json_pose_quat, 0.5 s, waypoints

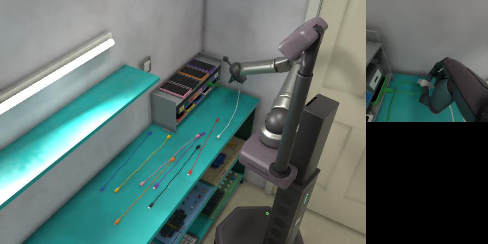R 570 -373 929, 44 -4 -90, -9 -100 0, 4, tips 19 33 106, 18 60 108, 7 45 63, -10 43 56, -22 42 51. Base. Camera -466 1209 2165, 52 -57 -64, -73 -68 1
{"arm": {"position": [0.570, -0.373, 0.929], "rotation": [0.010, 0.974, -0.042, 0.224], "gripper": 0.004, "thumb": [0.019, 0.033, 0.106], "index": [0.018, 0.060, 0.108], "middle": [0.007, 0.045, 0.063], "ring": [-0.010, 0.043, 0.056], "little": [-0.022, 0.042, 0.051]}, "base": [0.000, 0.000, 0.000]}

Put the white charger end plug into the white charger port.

{"arm": {"position": [0.642, -0.363, 0.924], "rotation": [-0.022, 0.969, 0.095, 0.227], "gripper": 0.000, "thumb": [0.019, 0.041, 0.102], "index": [0.020, 0.049, 0.102], "ring": [-0.011, 0.043, 0.056]}}
